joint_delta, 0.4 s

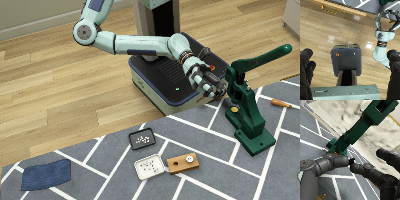R joints 83 105 55 119 -30 -69 -13, 660 -320 69, 99 -14 0, -11 -78 62, 28, tips 0 -14 159, 15 64 173, -15 10 160. L joints -45 38 -8 81 -37 88 107, 525 -86 380, 0 0 -100, 0 -100 0, 152, tips 0 92 177, 15 -91 178, -15 -91 178. Torso joints 517. Camera 1073 -784 811, -56 28 -78, 57 81 -11

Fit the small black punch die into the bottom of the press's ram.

R425502511447535462533485t500503498i500500500m500496498 L500500500501500499501500 T501
